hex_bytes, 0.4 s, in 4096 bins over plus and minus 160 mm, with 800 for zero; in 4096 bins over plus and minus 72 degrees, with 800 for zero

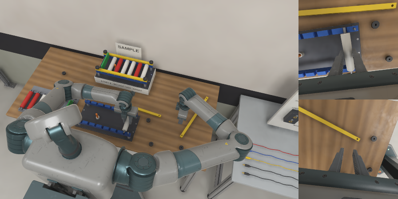R 204 1299 650, 0 100 0, -28 0 -96, 30. L -115 1357 666, 0 100 0, 96 0 -27, 27. Base. Camera 2235, 1 86 52, 100 -1 0

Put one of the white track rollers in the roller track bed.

800800800800800800C42804804892800800800FFF800800800
